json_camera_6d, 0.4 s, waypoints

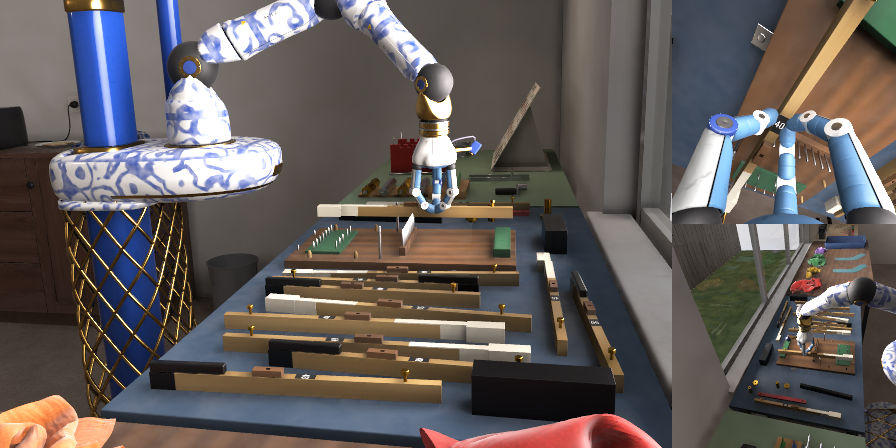R 202 -33 1401, 5 96 28, -24 28 -93, 6, tips 0 -15 145, 6 7 142, -5 7 142. Base. Camera 1137, -5 -97 -23
{"arm": {"position": [0.202, -0.033, 1.401], "rotation": [0.970, 0.020, -0.242, -0.238, 0.284, -0.929], "gripper": 0.006, "thumb": [0.000, -0.015, 0.145], "index": [0.006, 0.007, 0.142], "middle": [-0.005, 0.007, 0.142]}, "base": [0.000, 0.000, 0.000]}

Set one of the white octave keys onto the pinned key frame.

{"arm": {"position": [0.203, -0.021, 1.404], "rotation": [0.970, 0.019, -0.242, -0.238, 0.283, -0.929], "gripper": 0.013, "thumb": [0.000, 0.009, 0.130], "index": [-0.015, -0.009, 0.124], "middle": [0.015, -0.009, 0.124]}, "base": [0.000, 0.000, 0.000]}
